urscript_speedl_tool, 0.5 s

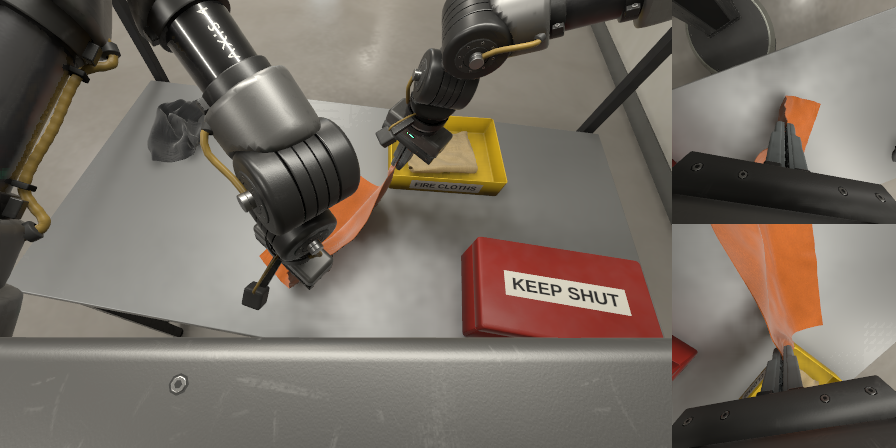R 130 488 417, -13 99 12, -73 -17 66, 2. L -72 488 189, -12 99 11, -73 -16 66, 2. Base. Head 0 61. Camera 675, 0 87 48, 100 0 0

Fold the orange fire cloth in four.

speedl(in_tool([0.001, -0.015, 0.040, 0.04, 0.00, 0.00]), a=5) # right
rq_move(254) # right
speedl(in_tool([0.001, -0.013, 0.039, 0.05, 0.00, 0.00]), a=5) # left
rq_move(255) # left
set_base([0.000, 0.000, 0.000])
set_head([0.00, 0.00])
